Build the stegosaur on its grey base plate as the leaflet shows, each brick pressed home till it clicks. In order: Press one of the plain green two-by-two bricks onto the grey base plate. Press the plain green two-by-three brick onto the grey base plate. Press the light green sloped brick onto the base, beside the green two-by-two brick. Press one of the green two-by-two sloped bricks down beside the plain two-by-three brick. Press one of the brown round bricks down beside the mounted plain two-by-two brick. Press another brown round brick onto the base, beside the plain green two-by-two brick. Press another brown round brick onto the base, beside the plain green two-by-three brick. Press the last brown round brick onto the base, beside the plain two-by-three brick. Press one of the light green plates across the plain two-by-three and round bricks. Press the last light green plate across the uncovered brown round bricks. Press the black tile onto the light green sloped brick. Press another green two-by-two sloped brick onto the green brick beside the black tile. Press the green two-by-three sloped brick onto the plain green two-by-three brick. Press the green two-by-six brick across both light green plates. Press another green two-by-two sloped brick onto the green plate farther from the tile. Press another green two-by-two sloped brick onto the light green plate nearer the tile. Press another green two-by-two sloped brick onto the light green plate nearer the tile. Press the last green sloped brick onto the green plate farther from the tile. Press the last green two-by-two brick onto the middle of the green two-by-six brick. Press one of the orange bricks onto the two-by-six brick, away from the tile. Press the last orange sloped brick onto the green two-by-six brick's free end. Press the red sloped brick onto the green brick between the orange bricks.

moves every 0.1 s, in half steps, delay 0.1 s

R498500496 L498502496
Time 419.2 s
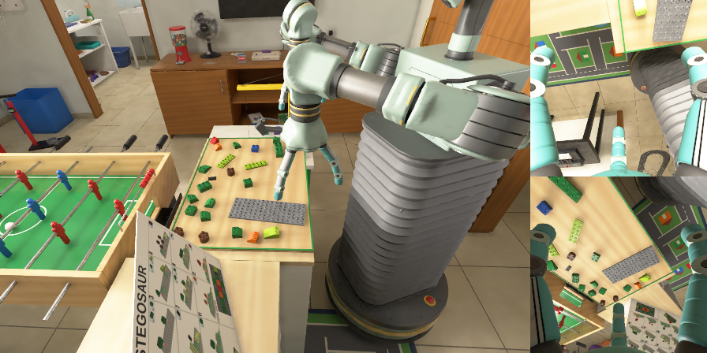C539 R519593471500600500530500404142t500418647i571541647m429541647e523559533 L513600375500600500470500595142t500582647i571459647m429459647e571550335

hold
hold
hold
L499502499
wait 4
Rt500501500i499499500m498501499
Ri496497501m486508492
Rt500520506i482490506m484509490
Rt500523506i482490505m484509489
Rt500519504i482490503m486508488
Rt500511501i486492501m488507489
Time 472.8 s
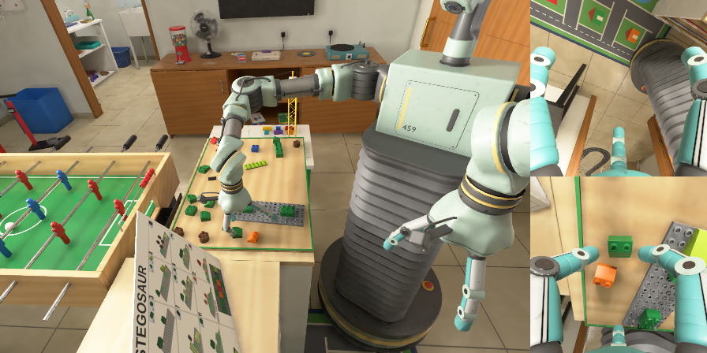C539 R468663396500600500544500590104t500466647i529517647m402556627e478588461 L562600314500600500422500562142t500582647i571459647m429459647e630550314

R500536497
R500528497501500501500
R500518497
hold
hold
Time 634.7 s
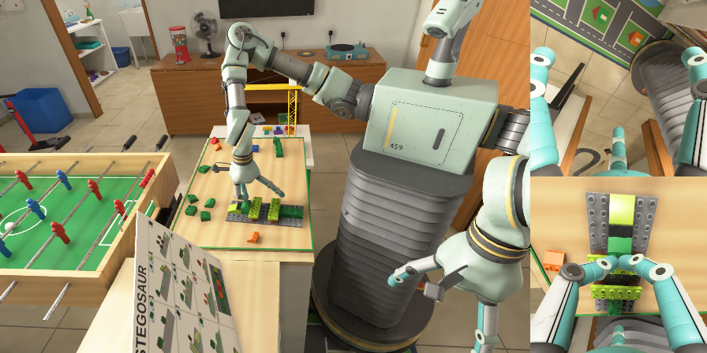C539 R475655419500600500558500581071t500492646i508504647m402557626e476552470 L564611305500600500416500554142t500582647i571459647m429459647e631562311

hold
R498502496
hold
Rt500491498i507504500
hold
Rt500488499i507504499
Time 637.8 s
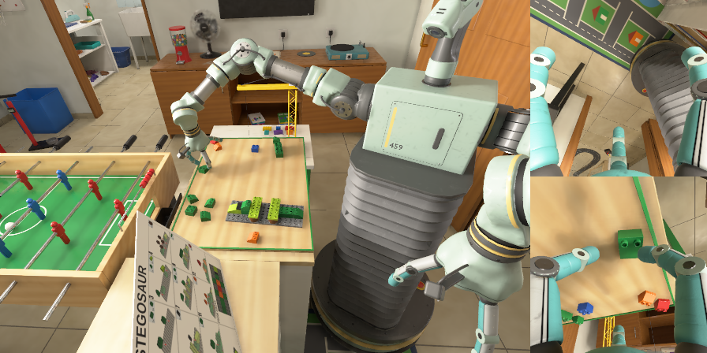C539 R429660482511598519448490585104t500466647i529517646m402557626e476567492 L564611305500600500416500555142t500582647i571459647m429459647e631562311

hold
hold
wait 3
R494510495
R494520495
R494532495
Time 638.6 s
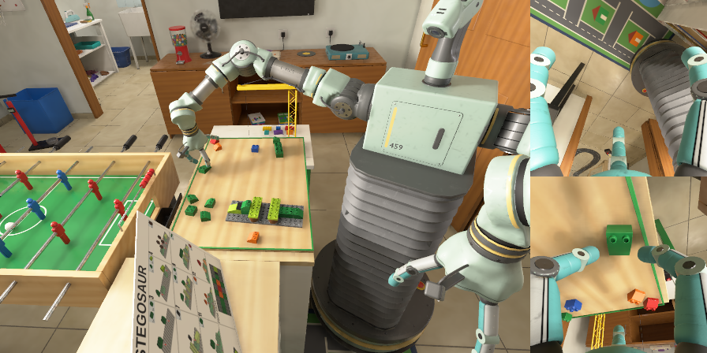C539 R427661484510597520444489582104t500466647i529517646m402557626e475569491 L564611305500600500416500555142t500582647i571459647m429459647e631562311

R494536495501498501500
R494534495
R494526495
R496516493499500501500
hold
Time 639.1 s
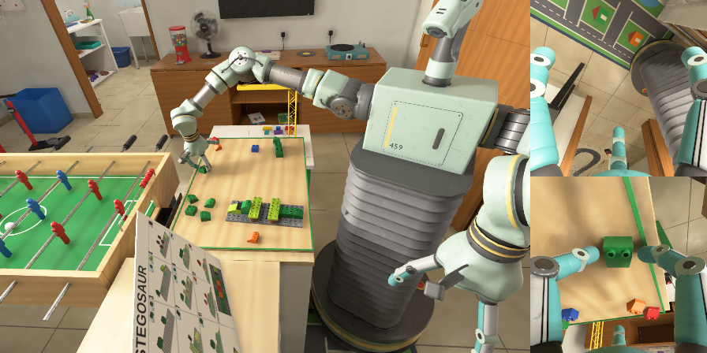C539 R426667484509597521443488581104t500466647i529517646m402557626e475573492 L564611305500600500416500555142t500582647i571459647m429459647e631562311

hold
hold
Rt500509500i492496500
hold
hold
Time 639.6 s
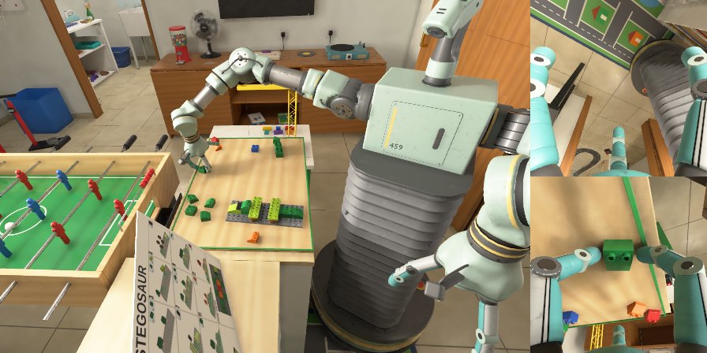C539 R426668484509598520443489582096t500473647i524514647m402557626e475574492 L564611305500600500416500555142t500582647i571459647m429459647e631562311

hold
Rt500504499i498497500
Rt500506498i497496500
Rt500507497i496495499
Rt500507497i495493498
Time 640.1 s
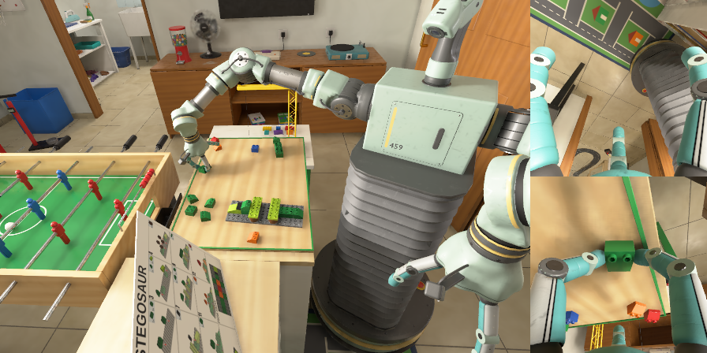C539 R426668484509598520443489582093t500476646i522514648m402557626e475574492 L564611305500600500416500555142t500582647i571459647m429459647e631562311

Rt500506498i494492497
Rt500505499i493491496
hold
hold
R496492496
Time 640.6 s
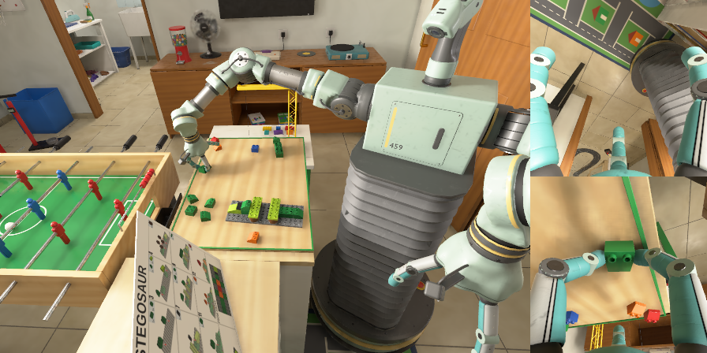C539 R426668484509598520443489582092t500476647i522513647m402557626e475574492 L564611305500600500416500555142t500582647i571459647m429459647e631562311

R497480497
R498464496
R498456496
R497458494501500499500
R498468496
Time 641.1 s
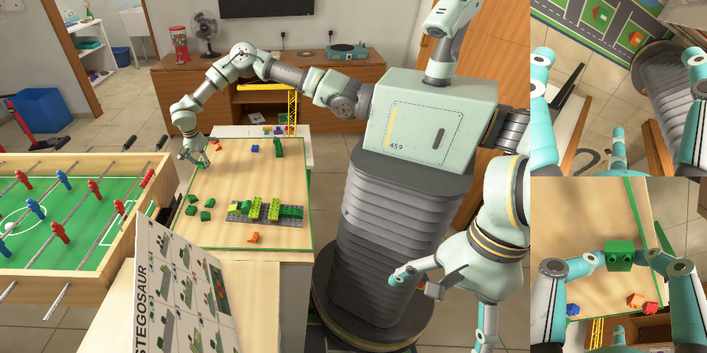C539 R427661484509598520443489581092t500476647i522513647m402557626e476568491 L564611305500600500416500555142t500582647i571459647m429459647e631562311

R497482494
hold
hold
hold
R514500483500508500500
R532498467500516500500
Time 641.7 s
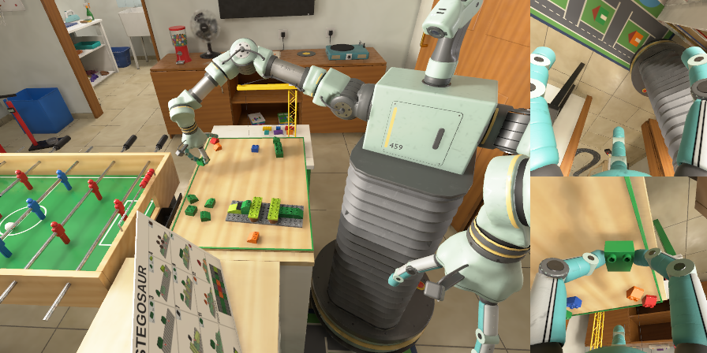C539 R427658483510597520444489582092t500476647i522513647m402557626e476566491 L564611305500600500416500555142t500582647i571459647m429459647e631562311

R552496448500524500500
R567494434500532500500
R583494424500538500500
R591492418500542500500
R594492415500544500500
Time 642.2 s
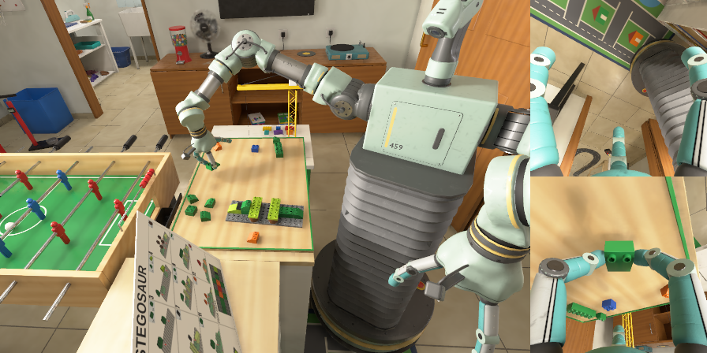C539 R442657470514598517464489593092t500476647i522513647m402557626e479559490 L564611305500600500416500555142t500582647i571459647m429459647e631562311

R595492414500544500500
R597492412499544499500
R597492412500544497500
R597492412500544497500
R595492414501544499500
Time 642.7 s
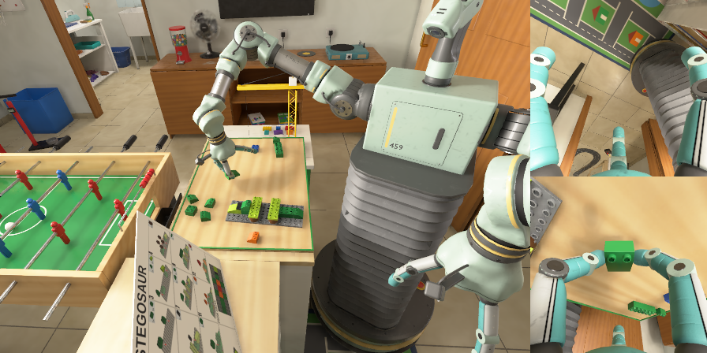C539 R463655452519597512496489599092t500476647i522513647m402557626e480554488 L564611305500600500416500555142t500582647i571459647m429459647e631562311

R595492414500544500500
R597492412500544500500
R597492412500546500500
R597494412499546499500
R595494414499546499500e496486469
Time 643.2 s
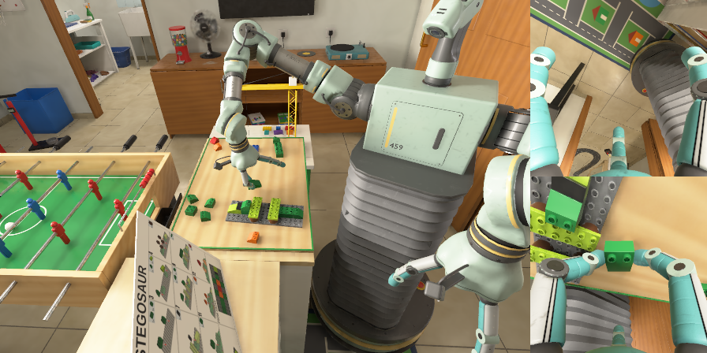C539 R484653434521598506528488595092t500476647i522513647m402557626e478552482 L564611305500600500416500555142t500582647i571459647m429459647e631562311

R595494414499544499500e496484458
R591494418500542500500
R586498424500540500500
R568510437500534500500
R551524452499528499500
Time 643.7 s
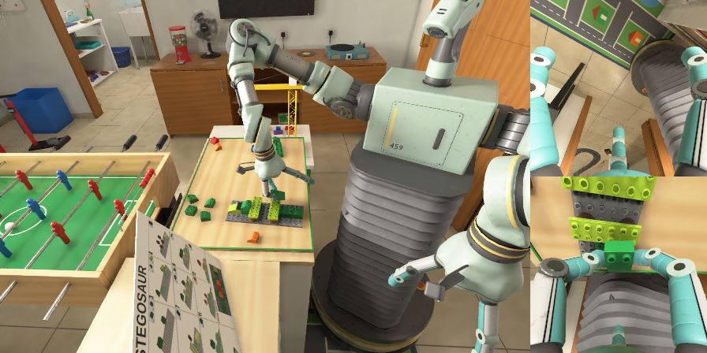C539 R502652419522598500553488584092t500476647i522513647m402557626e477550470 L564611305500600500416500555142t500582647i571459647m429459647e631562311

R529534469499518499500
R514534485499510499500
R503524494
hold
hold
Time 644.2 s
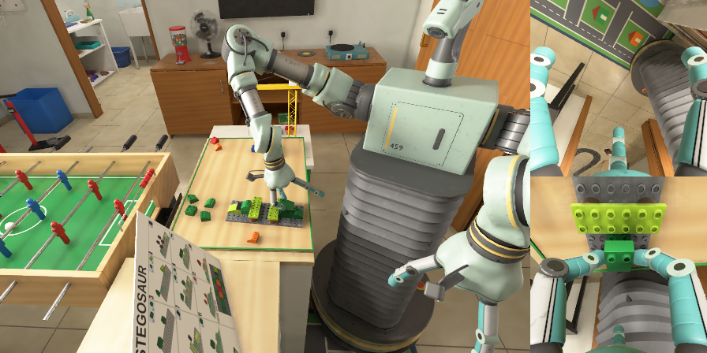C539 R507657415522597497562488578092t500476647i522513647m402557626e475552460 L564611305500600500416500555142t500582647i571459647m429459647e631562311

hold
R498504496499500501500
R501508496
R501514496500502503500
R500518497
R497516497
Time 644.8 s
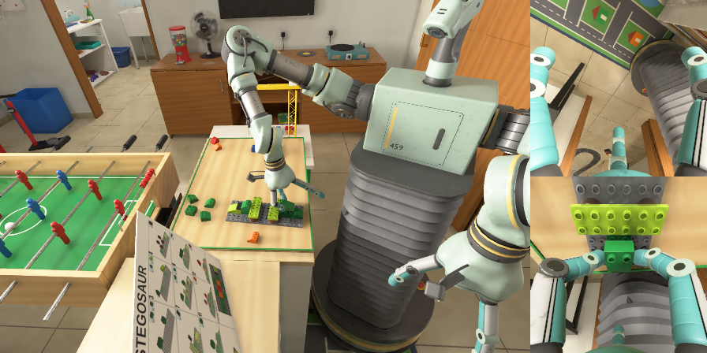C539 R507658414522598496562489578092t500476647i522513647m402557626e474552460 L564611305500600500416500555142t500582647i571459647m429459647e631562311

R497514497500500500500
R494508497
hold
hold
R497504497
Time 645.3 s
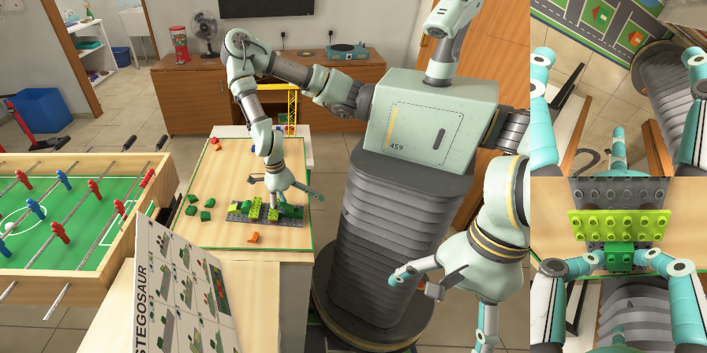C539 R507660414521598496562490578092t500476647i522513647m402557626e474553459 L564611305500600500416500555142t500582647i571459647m429459647e631562311

hold
R497506497
R498506496
R497508494
hold
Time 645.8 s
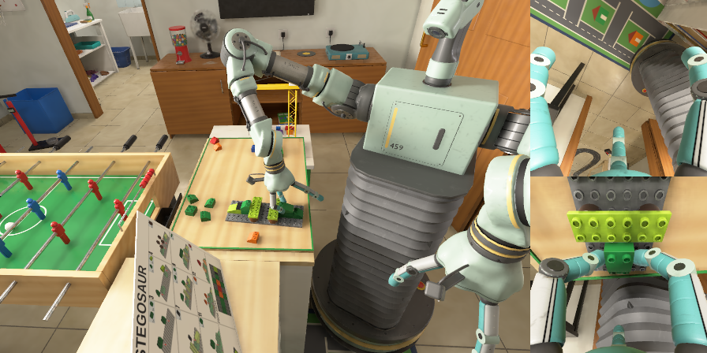C539 R506661414521598496562490578092t500476647i522513647m402557626e473554458 L564611305500600500416500555142t500582647i571459647m429459647e631562311

R498508493
Rt500498500i500498500
R498506496t500497501i500497500
Rt500496501i500495500
R499504499i499494499
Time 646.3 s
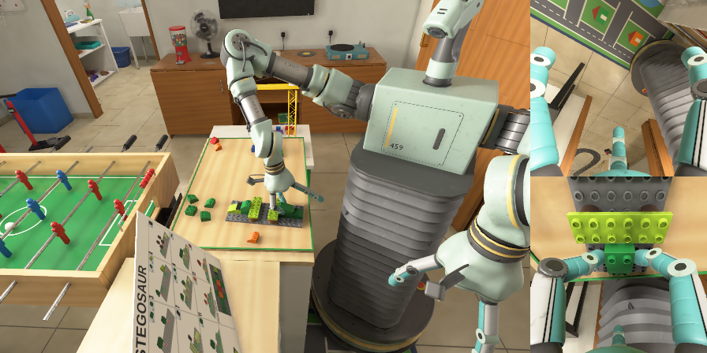C539 R506661414521598496562490577094t500474647i522513647m402557626e473554458 L564611305500600500416500555142t500582647i571459647m429459647e631562311

Rt500501500i498494499
Rt500504499i497495498
hold
Ri499502500
Rt500488500i510506500
Rt500485499i509505499
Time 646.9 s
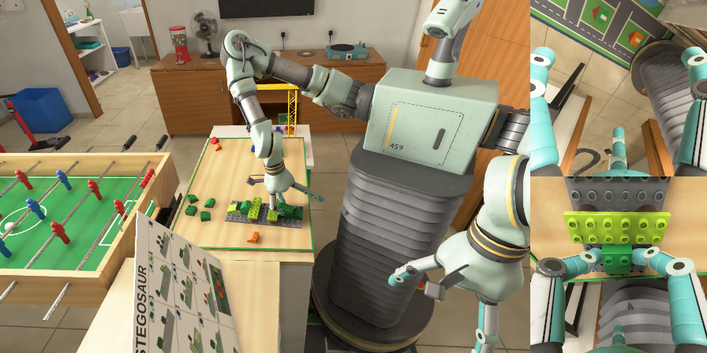C539 R506662414521598496562490578094t500473647i522511647m402557626e473554458 L564611305500600500416500555142t500582647i571459647m429459647e631562311

Rt500484499i510504499
Rt500499499i504502500
Rt500506500i500501501
Rt500510500
Rt500505500i498500500
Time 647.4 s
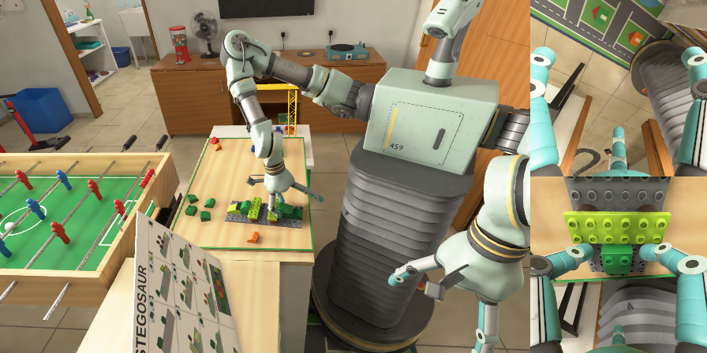C539 R506662414521598496562490578108t500463647i531517647m402557626e473554458 L564611305500600500416500555142t500582647i571459647m429459647e631562311

hold
Ri499500500
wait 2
R498488496
R498476496
R501470496502500507500
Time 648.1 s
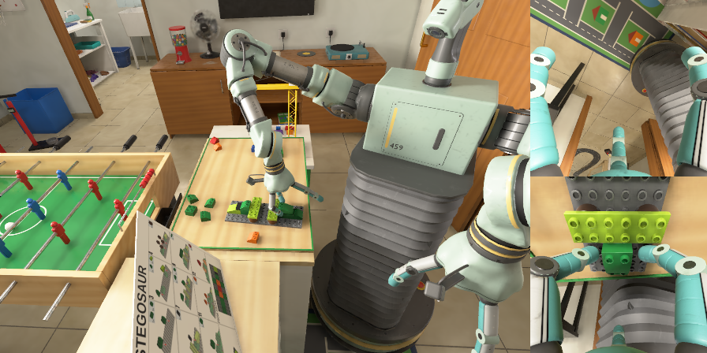C539 R506660414521598496562490578105t500466646i530517647m402557626e474553459 L564611305500600500416500555142t500582647i571459647m429459647e631562311

R501474496503500514500
R504480496505500524500
R504486493505500527500e522460465
R504492493505500521500e516474474
R501498493502500513500
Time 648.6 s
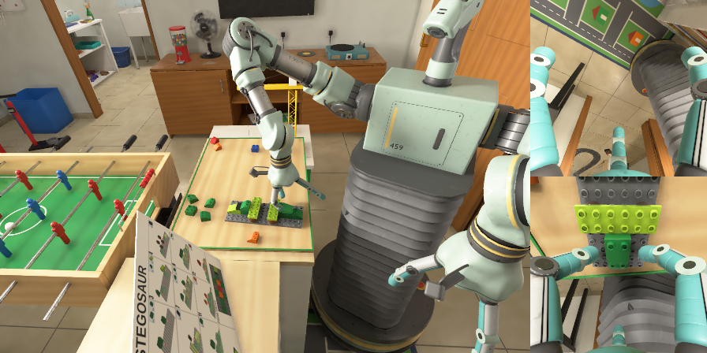C539 R507656414508600499563496577105t500466646i530517647m402557626e477546454 L564611305500600500416500555142t500582647i571459647m429459647e631562311

hold
hold
hold
hold
hold
Rt500510503i493496502
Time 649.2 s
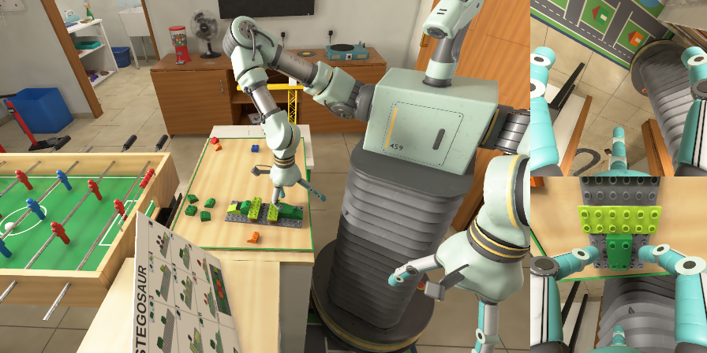C539 R507655414504600499563498577105t500466646i530517647m402557626e478545451 L564611305500600500416500555142t500582647i571459647m429459647e631562312

Rt500507504
Rt500510502i493496502
Rt500515498i493496501
Rt500517497i491495500
Ri490494499
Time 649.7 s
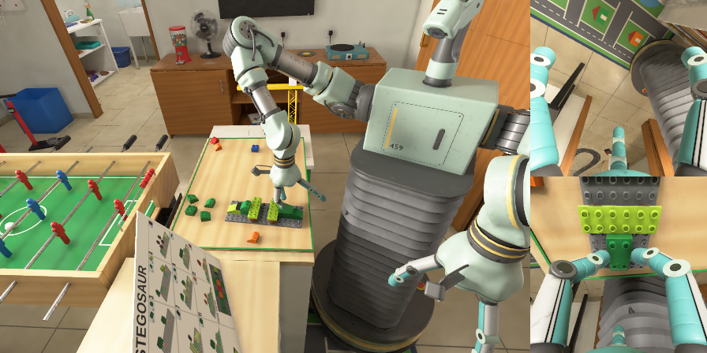C539 R507655414505600499563498577087t500483649i521512649m402557626e478545451 L564611305500600500416500555142t500582647i571459647m429459647e631562312

Ri489494498
Ri491495497
hold
Ri497498499
hold
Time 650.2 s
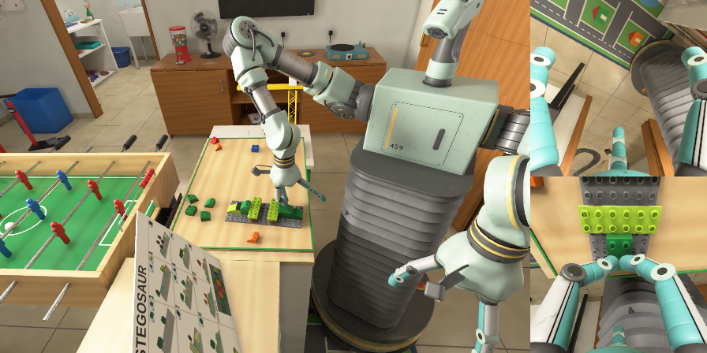C539 R507655414505600499563498577071t500491647i508504647m402557626e478545451 L564611305500600500416500555142t500582647i571459647m429459647e631562312

hold
R497512494503500503500e494508500
R497514494e493512499
R497512494503500503500e493510504
R498506496e499502510
hold
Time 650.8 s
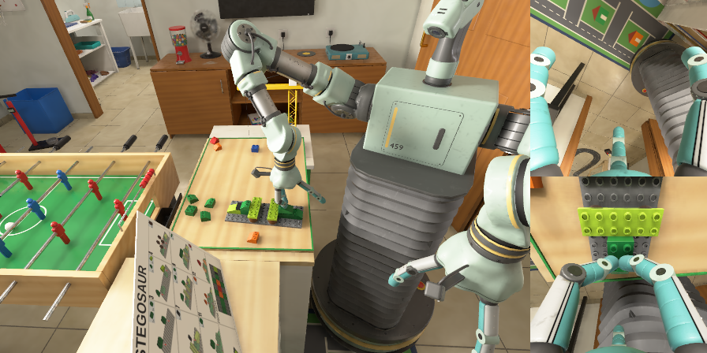C539 R506657413503600500563498577071t500491647i508504647m402557626e477547450 L564611305500600500416500555142t500582647i571459647m429459647e631562311

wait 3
L498502496
Re497496509 L498496496e514486500
Re493496504 L498486496e514476500
Re489494497 L498476496e514466500
R498504496e486494495 L498470496e514460500
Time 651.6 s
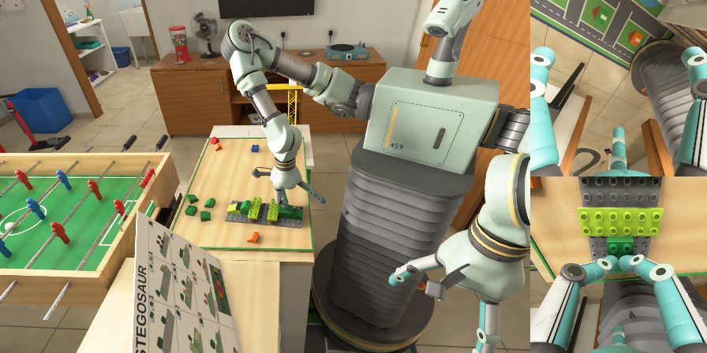C539 R507657413503600500563498577071t500491647i508504647m402557626e476547448 L564609305500600500416500555142t500582647i571459647m429459647e631559312

Re484494491 L500464497e514454500
Re481494491 L500458497e514448500
Re481494491 L498454496e514444500
R499502499e483494492 L498454496e514444500
Re483496495 L498458496e514448500
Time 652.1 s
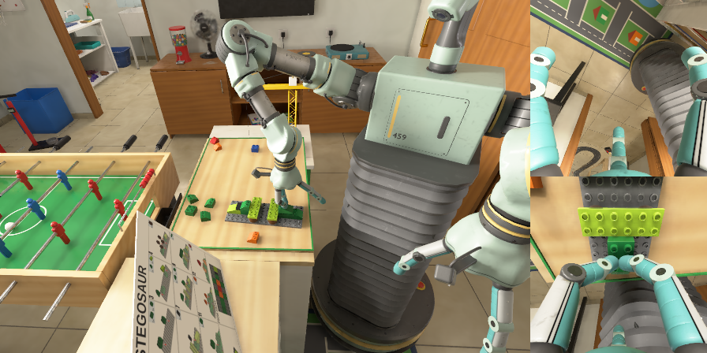C539 R507657413503600500563498577071t500491647i508504647m402557626e473546444 L564601305500600500416500555142t500582647i571459647m429459647e631552312

Re486498498 L498462496e514452500
Re487498502 L498466496e514458500
R499500499e490498505 L498474496e514466500
L500482497e514474500
R498500496
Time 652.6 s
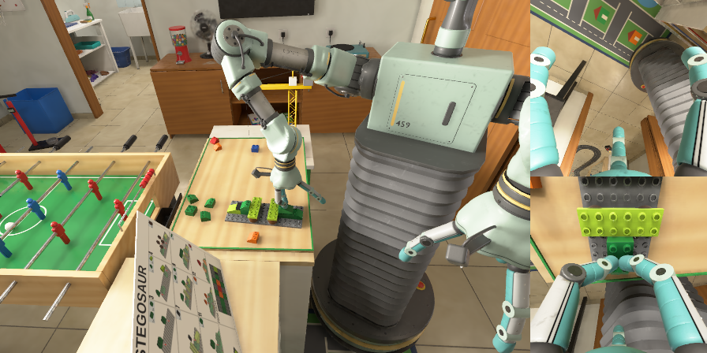C539 R507657413503600500563498577071t500491647i508504647m402557626e471545441 L564592305500600500416500555142t500582647i571459647m429459647e631543312

hold
L498502496
hold
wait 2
R503506500502500504500
R506512500500500506500
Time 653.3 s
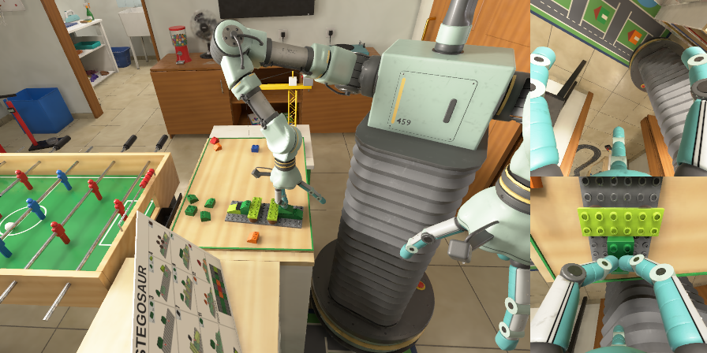C539 R507657413503600500563498577071t500491647i508504647m402557626e470545440 L564591305500600500416500555142t500582647i571459647m429459647e631542312

R506520500500498506500
R503524500
R500526500
R497530503
R496528504
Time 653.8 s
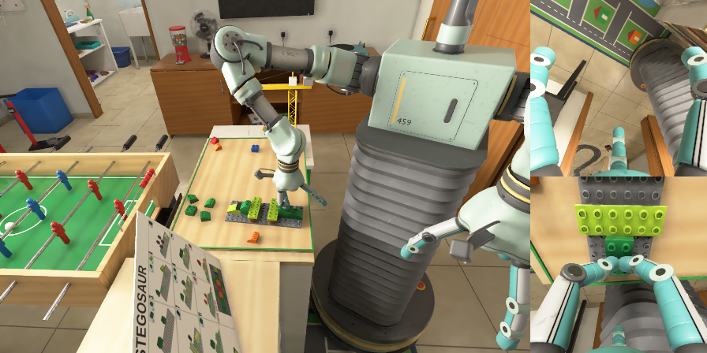C539 R508659413500600500563501578069t500493646i506504646m402557626e470549438 L564591305500600500416500555142t500582647i571459647m429459647e631542312

Rt500496502i503498501
Rt500494503i504497502
Rt500492504i506496503
R493518502t500492505i507495503
R493514502
R492510500
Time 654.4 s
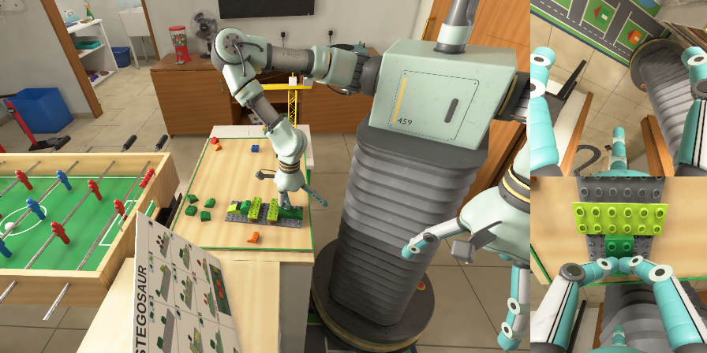C539 R508660413499600499563501578068t500493645i505504646m402557626e470550438 L565591305500600500416500555142t500582647i571459647m429459647e631542312

R492508500
R490504499
R491502497t500499500i501501500
R493498499t500502498i500503499
R496494499t500504496i498504498
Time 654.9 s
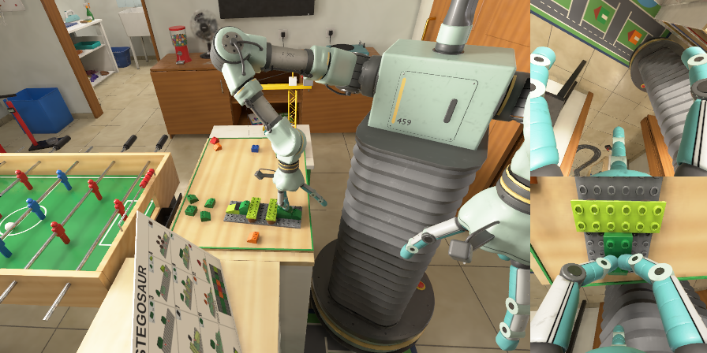C539 R508660414500600500563500578071t500492646i508504647m402557626e470549439 L564591305500600500416500555142t500582647i571459647m429459647e631542312

R499478499t500503498i499501500
R500468497t500500501i500499500
R500472497t500498502
Ri500498500
hold
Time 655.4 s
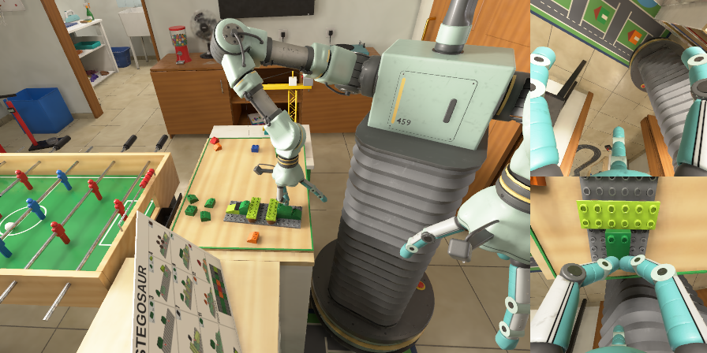C539 R508655414500600500563500578071t500492646i507505647m402557626e470545441 L564591305500600500416500555142t500582647i571459647m429459647e631542312

hold
hold
hold
Rt500491498i507504499
hold
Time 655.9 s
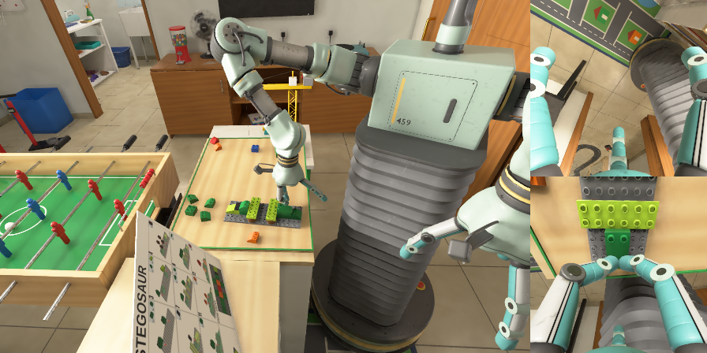C539 R508655414500600500563500578071t500491647i508505647m402557626e471544441 L564591305500600500416500555142t500582647i571459647m429459647e631542312

Rt500489499i507504499
Rt500484501i508505500
Rt500484502i509505500
Ri510506501
Ri511506501
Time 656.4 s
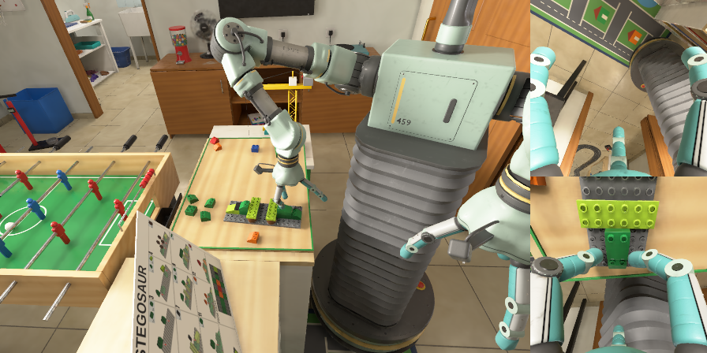C539 R508655414500600500563500578095t500469646i520512646m402557626e471544441 L564591305500600500416500555142t500582647i571459647m429459647e631542312

hold
hold
R486502515500510500500e497498535
R473504535500518500500
R457506563500530500500
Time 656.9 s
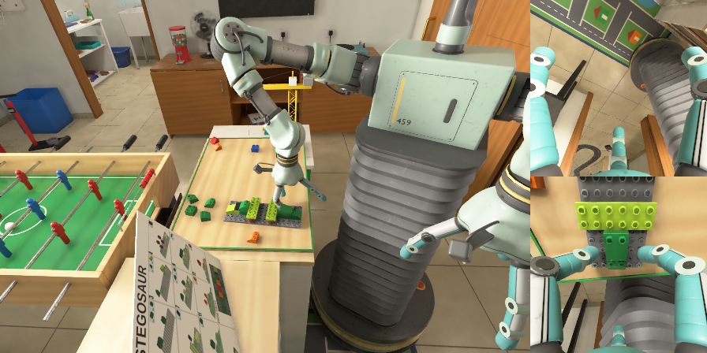C539 R507655415500600500565500576104t500467647i529517647m402557626e471544441 L564591305500600500416500555142t500582647i571459647m429459647e631542312

R449508584501538501500
R445508599501544501500e503512668
R448510605501546501500e516508672
R456510607500546500500e532500662
R465512607501546499500e539480628
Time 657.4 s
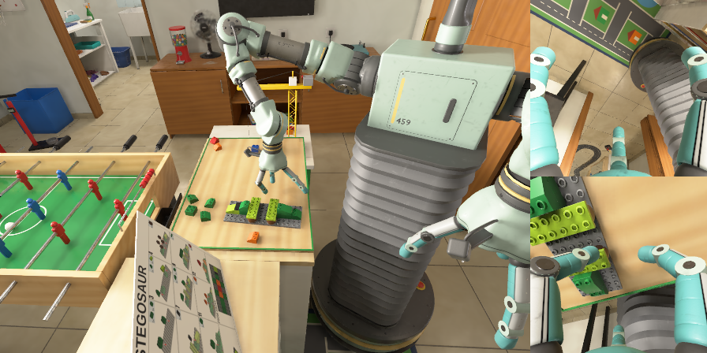C539 R496656435500600499584501554104t500467647i529517647m402557626e470545469 L564591305500600500416500555142t500582647i571459647m429459647e631542312

R472510608503546500500e542460595
R478510617503548500500e546450576
R481508625501550501500e552450571
R491510635501554501500e555454576
R503510643501556501500e560460579
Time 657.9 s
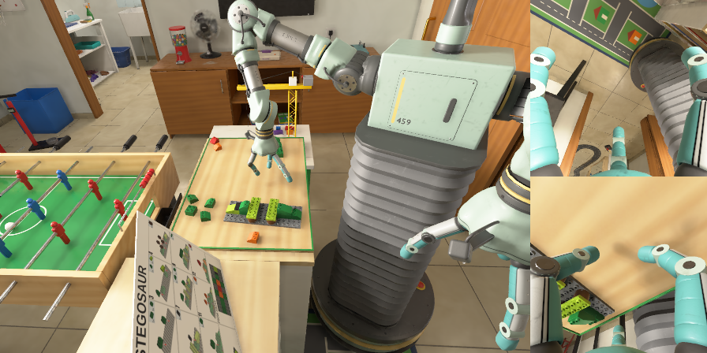C539 R490657460500600499598500522104t500467647i529517647m402557626e478539489 L564591305500600500416500554142t500582647i571459647m429459647e631542311

R518508647503558500500
R530508646503558500500
R539508639503556500500
R546510629501552499500e595494609
R547508608501544499500e593498599
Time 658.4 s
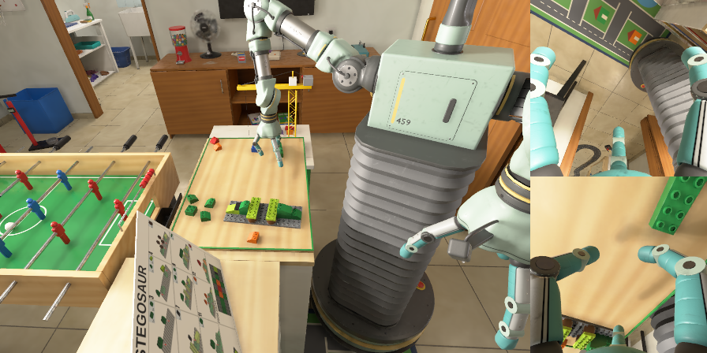C539 R496659494499600499597501476104t500467647i529517647m402557626e494533510 L564591305500600500416500554142t500582647i571459647m429459647e631542312

R542508584501536499500e587502585
R534506563503528500500e574500564
R528504549501524499500e562500548
R518502531e545498531
R509500514501508499500e527496518
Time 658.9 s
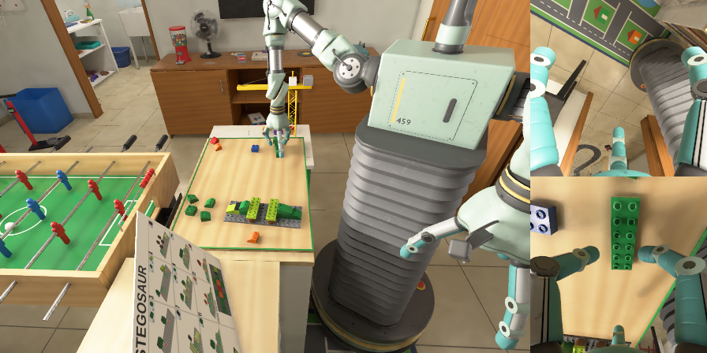C539 R504660508500600499590500456104t500467647i529517647m402557626e507534523 L564591305500600500416500554142t500582647i571459647m429459647e631542312

Re514498511
hold
hold
R499502499
hold
R499504499
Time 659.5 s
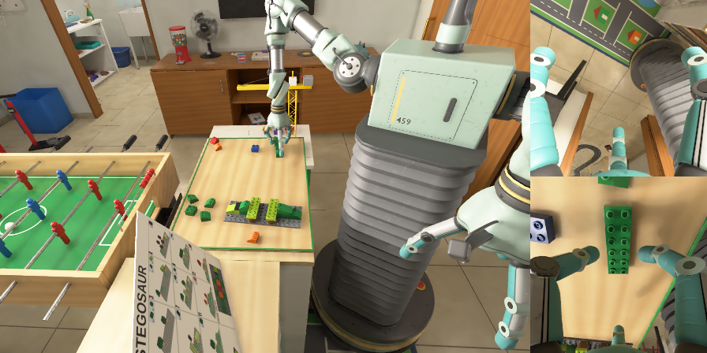C539 R504660509500600500589500455104t500467647i529517647m402557626e507534523 L564591305500600500416500555142t500582647i571459647m429459647e631542311

R497514497
R496524499
R496534499
R497536500
R500534497
